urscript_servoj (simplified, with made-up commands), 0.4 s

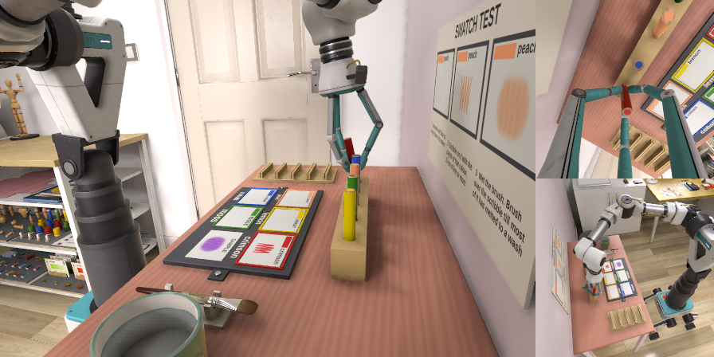R joints 107 17 -106 68 -84 75 49, 685 4 840, 15 1 -99, -99 -2 -15, 10, tips 0 -11 199, 10 6 199, -10 6 199. Torso joints 249. Camera 732 -633 1024, -33 89 -31, 95 32 -7
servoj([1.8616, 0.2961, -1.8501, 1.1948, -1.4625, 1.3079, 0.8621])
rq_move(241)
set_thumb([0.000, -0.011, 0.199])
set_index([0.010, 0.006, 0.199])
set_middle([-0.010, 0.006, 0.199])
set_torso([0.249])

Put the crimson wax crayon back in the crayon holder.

servoj([1.8011, 0.2010, -1.8266, 0.9179, -1.3389, 1.4523, 0.6684])
rq_move(246)
set_thumb([-0.001, 0.004, 0.194])
set_index([-0.011, -0.005, 0.190])
set_middle([0.013, -0.006, 0.188])
